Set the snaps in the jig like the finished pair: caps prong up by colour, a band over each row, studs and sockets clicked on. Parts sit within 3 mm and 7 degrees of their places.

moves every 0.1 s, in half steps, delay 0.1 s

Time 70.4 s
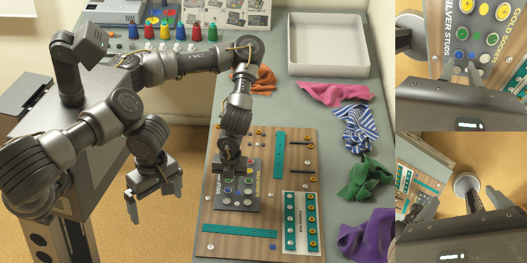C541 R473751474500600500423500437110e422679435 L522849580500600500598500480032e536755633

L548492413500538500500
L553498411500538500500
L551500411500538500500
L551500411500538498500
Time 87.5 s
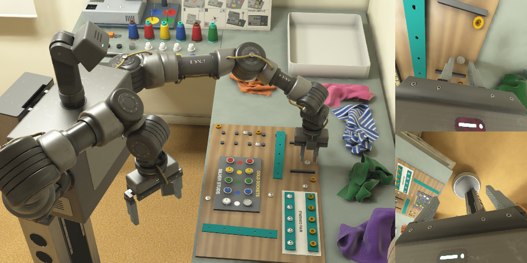C541 R473751474500600500423500437110e422680435 L591857618500600500599500489032e536760631

L500512500
hold
L498502500
hold
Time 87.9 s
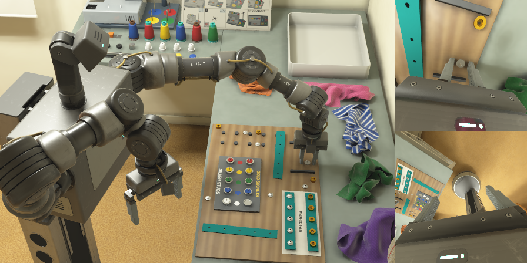C541 R473751474500600500423500437110e422680435 L591860618500600500599500489032e536762630

L500500500500498500484
hold
hold
hold
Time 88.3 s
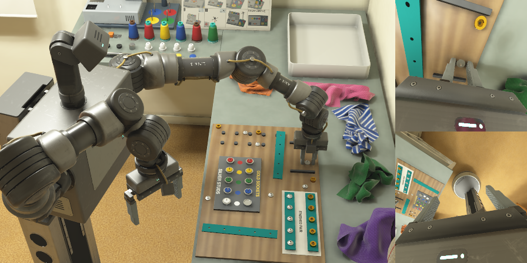C541 R473751474500600500423500437110e422680435 L591860618500600500599500489020e536763630

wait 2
L498482500
L496462498
L482440485
L465438469
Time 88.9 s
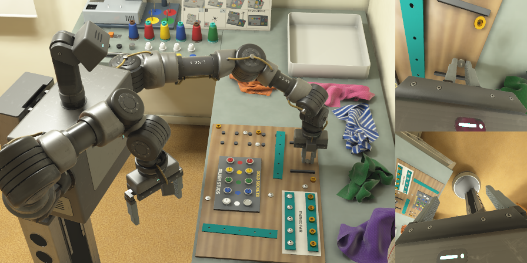C541 R474751474500600500423500437110e422680435 L591857618500600500599500489019e536760632

L441450448
L422472434
L412490425e493484526
L410498423e498492512
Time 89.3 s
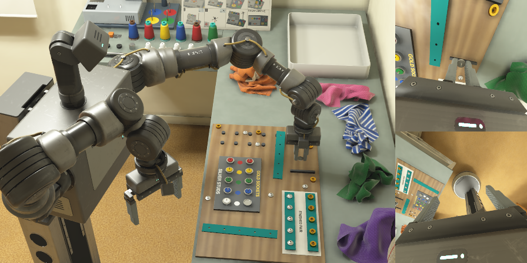C541 R473751474500600500423500437110e422680435 L580847609501600501599499489019e534752640

L410500423e502496500
L412500423e504502488
L410500423e507504476
L412500423e511502470
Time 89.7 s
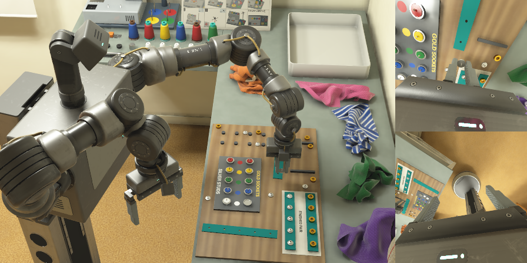C541 R473751474500600500423500437110e422679434 L563847594501600500599499489019e534751640

L412500423
L412502425
L422504434
L438506446
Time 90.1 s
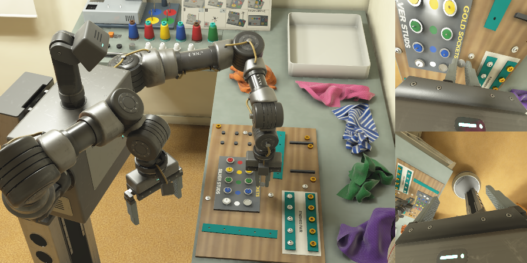C541 R473751474500600500423500437110e422680435 L545847579500600500599500489019e536752633

L455510463
L473510477
L488506490
L496502496
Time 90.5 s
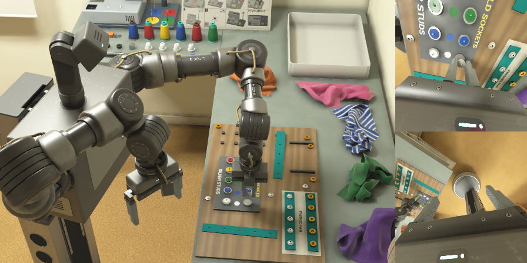C541 R473751474500600500423500437110e422680435 L535849571500600501599500489019e538755625

hold
hold
L500514500
L500526500
L500532502
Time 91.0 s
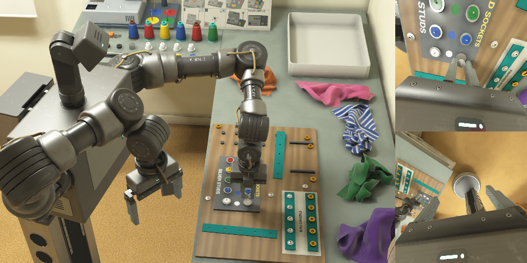C541 R473751474500600500423500437110e422680435 L535850570500600500599500489019e538756625

L500528502
L500520500
L500512500
hold
